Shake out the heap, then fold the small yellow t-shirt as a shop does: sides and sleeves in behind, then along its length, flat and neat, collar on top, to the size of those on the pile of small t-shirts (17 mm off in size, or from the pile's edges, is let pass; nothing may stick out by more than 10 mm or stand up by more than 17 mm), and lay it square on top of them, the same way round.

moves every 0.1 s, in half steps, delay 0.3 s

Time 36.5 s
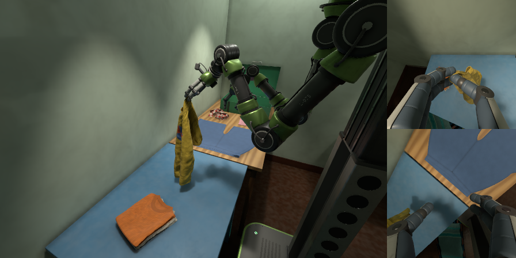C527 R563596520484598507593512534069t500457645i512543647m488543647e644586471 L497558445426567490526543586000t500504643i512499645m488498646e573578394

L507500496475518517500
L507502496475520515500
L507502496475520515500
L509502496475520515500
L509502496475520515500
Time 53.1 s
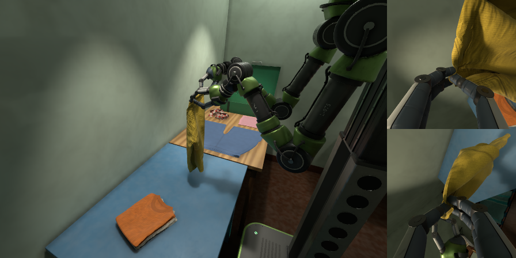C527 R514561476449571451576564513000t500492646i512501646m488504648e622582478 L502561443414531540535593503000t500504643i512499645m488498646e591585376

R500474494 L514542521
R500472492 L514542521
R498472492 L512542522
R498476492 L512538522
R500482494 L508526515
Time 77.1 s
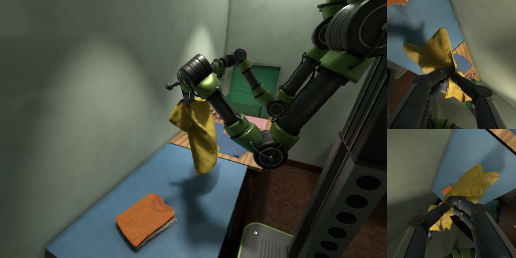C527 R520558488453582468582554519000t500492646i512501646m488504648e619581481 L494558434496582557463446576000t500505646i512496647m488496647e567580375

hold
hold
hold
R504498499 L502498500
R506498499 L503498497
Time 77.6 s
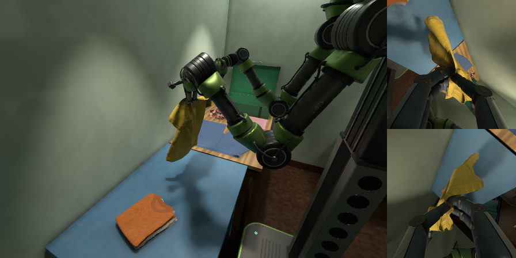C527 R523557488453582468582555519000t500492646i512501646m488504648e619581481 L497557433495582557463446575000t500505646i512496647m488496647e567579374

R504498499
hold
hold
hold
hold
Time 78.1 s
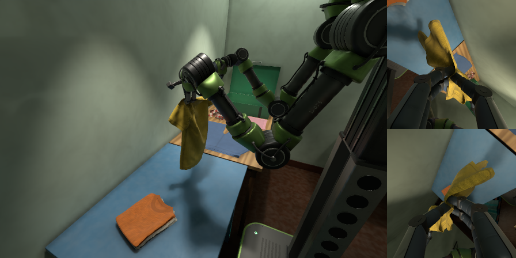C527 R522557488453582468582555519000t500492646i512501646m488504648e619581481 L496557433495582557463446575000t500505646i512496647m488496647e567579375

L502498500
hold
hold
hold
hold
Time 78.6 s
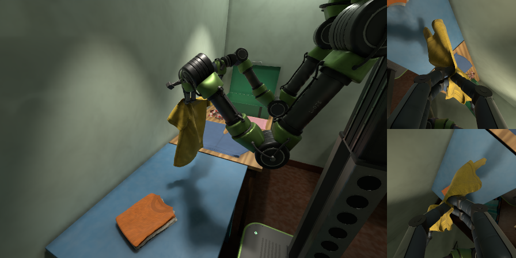C527 R522557488453582468582554519000t500492646i512501646m488504648e619580481 L496557433495582557463446575000t500505646i512496647m488496647e567579375

hold
hold
hold
R522508490 L522508490
R543516481 L543518481
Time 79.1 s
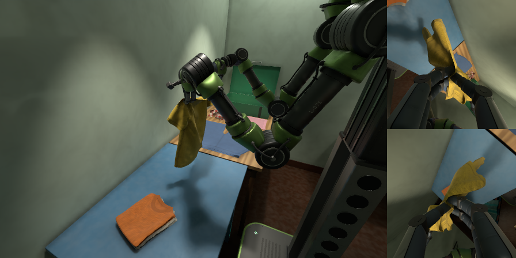C527 R522557488453582468582554519000t500492646i512501646m488504648e619581481 L496557433495582557463446575000t500505646i512496647m488496647e567579375

R558524475 L558524475
R561524472 L561524472
R559526473 L559524473
R557528473 L557528473
R556528476 L556528476
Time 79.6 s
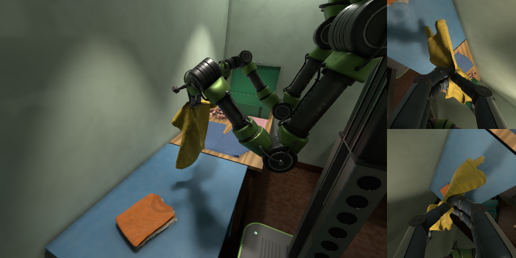C527 R528560485452582468582555519000t500492646i512501646m488504648e625583478 L502560430495582557463446575000t500505646i512496647m488496647e573582373

R556528476 L556528476
R558526475 L558526475
R559526473 L559526473
R559526473498500499500 L559526473502502500500
R555524474 L555524474
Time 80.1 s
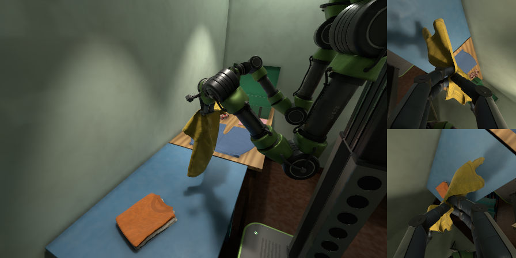C527 R541567479452582468582555519000t500492646i512501646m488504648e639586471 L514566425495582557463445575000t500505646i512496647m488496647e588585369

R537516482 L539516482
R518508491
hold
hold
hold
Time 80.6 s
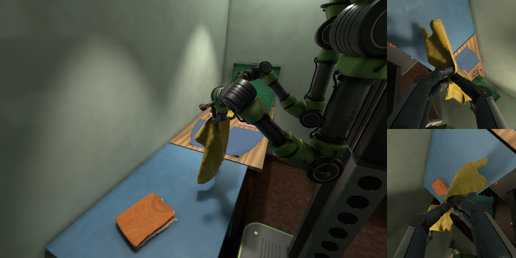C527 R551571474453582467582554518000t500492646i512501646m488504648e654586464 L525571420495581558464445575000t500505646i512496647m488496647e603586367

L502500500
hold
R506498499
R508498498
hold
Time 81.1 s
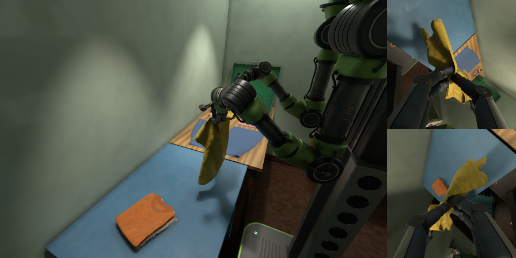C527 R551572474453582467582554518000t500492646i512501646m488504648e655586464 L525572420496582558464445575000t500505646i512496647m488496647e604586367

hold
hold
hold
hold
R504498499
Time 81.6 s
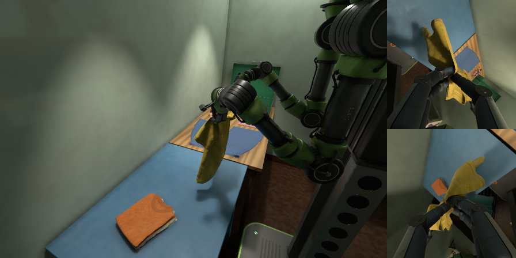C527 R552572474453582467582554518000t500492646i512501646m488504648e655586463 L525572420496582558464445575000t500505646i512496647m488496647e604586367

B498500500
B490500500
B476500500
B461500500
B449500500
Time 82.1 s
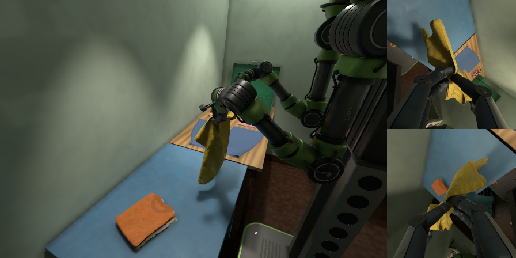C527 R552572474453582467582554518000t500492646i512501646m488504648e655586463 L526572420496582558464445575000t500505646i512496647m488496647e604586367

B442500500
B440500500
B443500500
B452500500
B464500500
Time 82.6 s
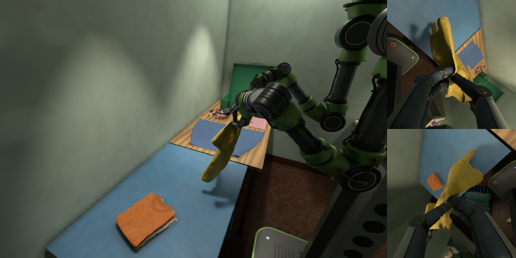C527 R575571463453582467582554518000t500492646i512501646m488504648e675586454 L548571409496581558464445575000t500505646i512496647m488496647e624586358

B479500500
hold
hold
hold
hold
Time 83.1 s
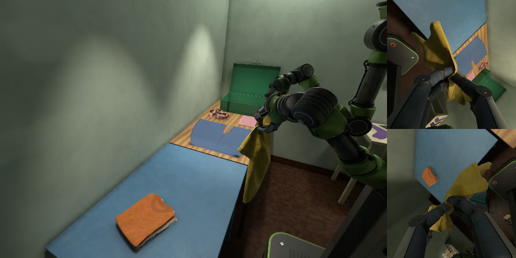C527 R593571454453582468582555518000t500492646i512501646m488504648e695586445 L567571400495581558464445575000t500505646i512496647m488496647e643586348

hold
hold
hold
hold
hold
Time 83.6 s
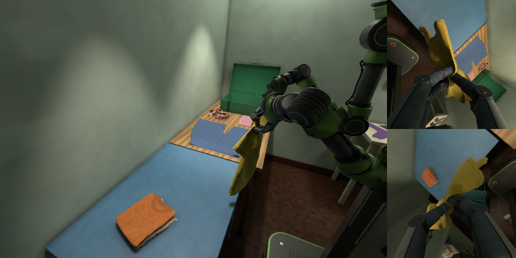C527 R591572455453582467582554518000t500492646i512501646m488504648e695586445 L564572401496582558464445575000t500505646i512496647m488496647e643586348

hold
hold
hold
hold
hold
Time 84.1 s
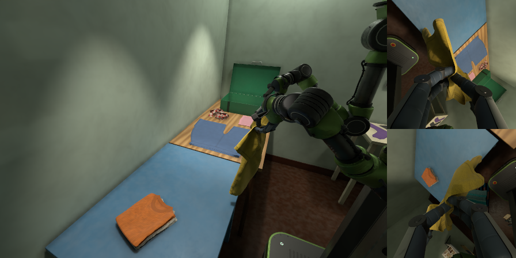C527 R592572455453582467582554518000t500492646i512501646m488504648e695586445 L565572401496582558464445575000t500505646i512496647m488496647e643586348

R502502500 L502502500
R502508500e498510500 L500508500e498510500
R502520500e498520500 L502520500e498520500
R502530500e498534500 L502530500e498534500
R502542500e500542500 L504540499e500542500
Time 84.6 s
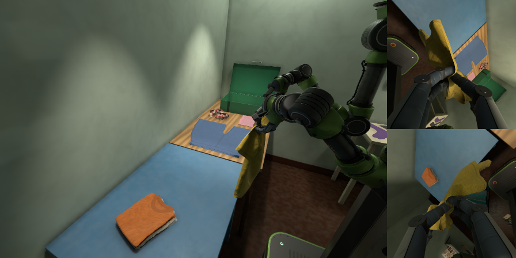C527 R592572455453582467582554518000t500492646i512501646m488504648e695586445 L565572401496582558464445575000t500505646i512496647m488496647e644586348

R504552499e504548499 L504552499e504548499
R504562499e507550496 L504562499e508550500
R502558500e505550497 L502558500e504552499
R502552500e502550500 L502552500e500550500
R502548500e498550500 L502548500e498550500
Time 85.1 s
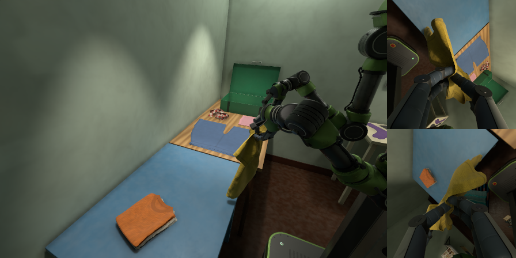C527 R592581455453582467582554518000t500492646i512501646m488504648e695593445 L565581401496582558464445575000t500505646i512496647m488496647e644593348

R502548500e500550500 L502550500e500550500
R502548500e498550500 L502546500e498550500
R504548499e500550500 L502548500e500550500
R504546499e498550500 L501546498e498550500
R504548499e500550500 L501550498e500550500
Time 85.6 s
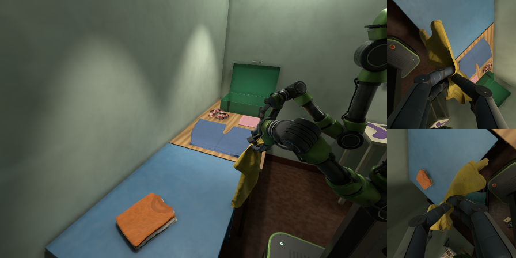C527 R592593455453582467582554518000t500492646i512501646m488504648e696604444 L565593401496582558464445575000t500505646i512496647m488496647e645604348

R502548500e498550500 L502548500e498550500
R502550500e500550500 L502550500e500550500
R502548500e498550500 L502546500e498550500
R502548500e498550500 L504546499e498550500
R502548500e498550500 L504546499e498550500
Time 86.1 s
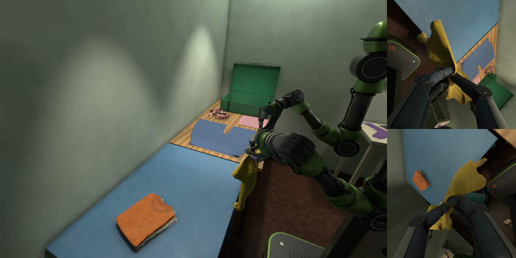C527 R592604455453582467582554518000t500492646i512501646m488504648e696615444 L565604401496582558464445575000t500505646i512496647m488496647e645616348

R502550500e500550500 L502550500e500550500
R502548500e498550500 L502550500e500550500
R502548500e498550500 L502548500e498550500
R502546500e498550500 L502548500e498550500
R502548500e500550500 L502548500e498550500
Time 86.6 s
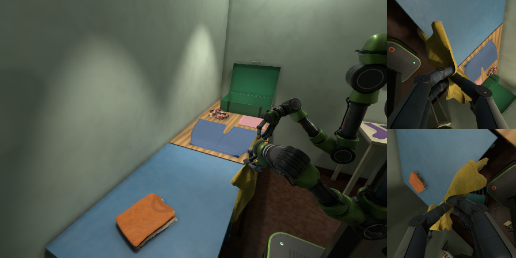C527 R592615455453582467582554518000t500492646i512501646m488504648e696626444 L565615401496582558464445575000t500505646i512496647m488496647e645627348

R502546500e498550500 L502546500e498550500
R501540498e495550503 L502540500e494550501
R502530500e491546504 L502530500e490544501
R502518500e493530504 L502518500e492530500
R502508500
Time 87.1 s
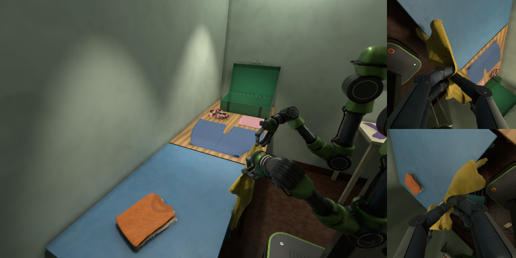C527 R592626455453582467582554518000t500492646i512501646m488504648e696637444 L565626401496582558464445575000t500505646i512496647m488496647e645638348

hold
hold
hold
hold
hold
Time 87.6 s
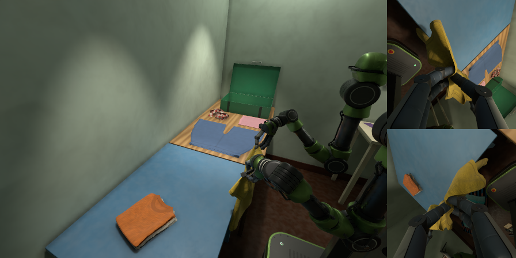C527 R592629455453582467582554518000t500492646i512501646m488504648e695643445 L565629401496582558464445575000t500505646i512496647m488496647e643644348

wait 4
R498524500503502495500 L500524500494498500500
R494548501506502490500 L496548501489498499500
R490566502509504485500 L493566504485496498500
R488570503509504485500 L491568504483496496500
R486566503509504485500 L489566505481496497500
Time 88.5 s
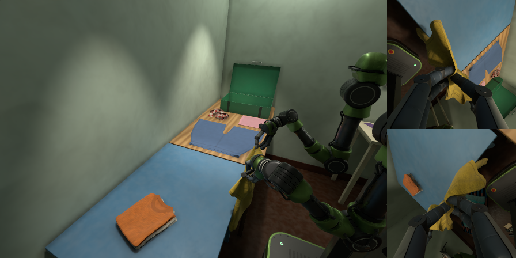C527 R592630455453582468582554518000t500492646i512501646m488504648e695643445 L565630401496582557463446575000t500505646i512496647m488496647e644644348

R485562506509504485500 L487562507483496496500
R483556506509504485500 L485556508483496498500
R481550507509504485500 L484550508483494498500
R479542507509504485500 L482540509483494498500
R477534508509504485500 L480534509483496498500
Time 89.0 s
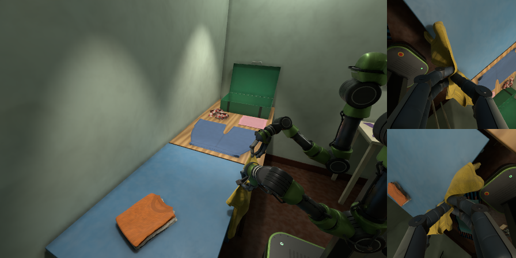C527 R589645456462589474588543519000t500492646i512501646m488504648e696643445 L562645402497589546460457581000t500505646i512496647m488496647e646644347

R477526508507504488500 L480526509485496498500
R475522508506504490500 L478522510489496499500
R474518511504504493500 L476518510491496498500
R472516513505502495500 L472516513491496498500
R468516514505502495500 L471514516491496498500
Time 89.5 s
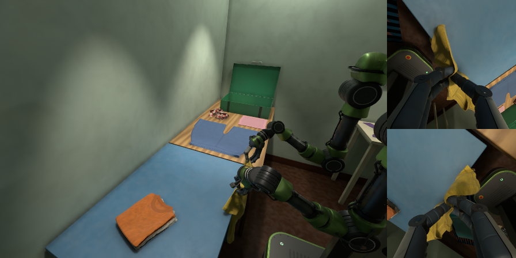C527 R584655458472594481593531518000t500492646i512501646m488504648e690644448 L558655404497594534456468584000t500505646i512496647m488496647e642644348

R467516515504504493500 L467514517492496500500
R463514516504504493500 L465514517492498500500
R461512518504504493500 L461514518492498500500
R459512518504504493500 L460512520492496500500
R457510519504504493500 L458510521492496500500
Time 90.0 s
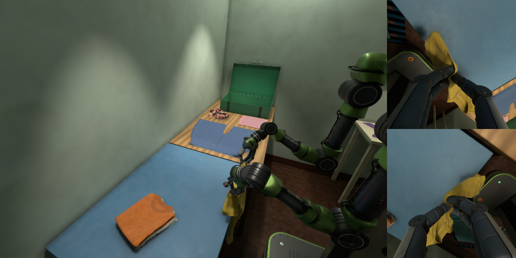C527 R578658461476596484595526517000t500492646i512501646m488504648e683644450 L552658407498596528453474585000t500505646i512496647m488496647e636644350

R456510521505504495500 L456510523492496500500
R452510522505502495500 L454510524491498498500
R451508525504502493500 L451508525491496498500
R448506523504504493500 L447506526492496500500
R447506526504504493500 L445506526492496500500
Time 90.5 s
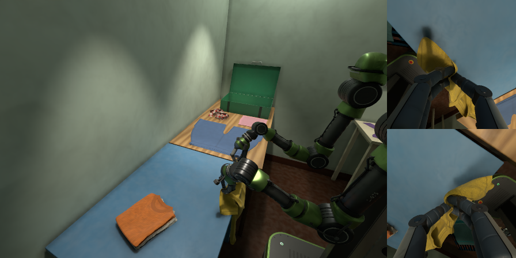C527 R568662466482598488597519515000t500492646i512501646m488504648e672642453 L542662411498598521451481585000t500505646i512496647m488496647e626642354

R445506526505504495500 L443504527492496500500
R441502527505504495500 L443502529492496500500
R439502530505504495500 L442502531492498500500
R439500530504504493500 L440500532492498500500
R441500529504502493500 L439500530494498500500
